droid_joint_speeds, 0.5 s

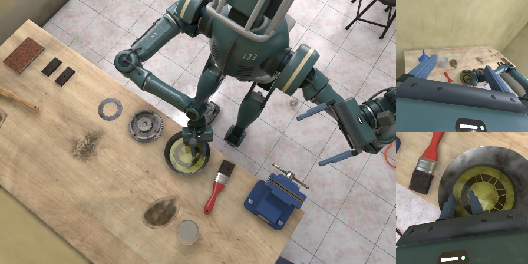R joints 81 16 -92 110 -128 70 60, 436 81 32, 42 36 -83, 65 -76 0, 32. L joints 56 79 20 115 -68 87 16, 321 338 469, 80 -53 -29, -53 -84 6, 110. Torso joints 364. Camera 621 208 1130, -22 -16 -96, -58 81 0

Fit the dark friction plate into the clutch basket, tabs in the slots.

[-0.05, 0.00, -0.03, -0.02, -0.06, -0.03, 0.01, 0.71, 0.00, 0.00, 0.00, 0.00, 0.00, 0.00, 0.00, 0.00, 0.000]
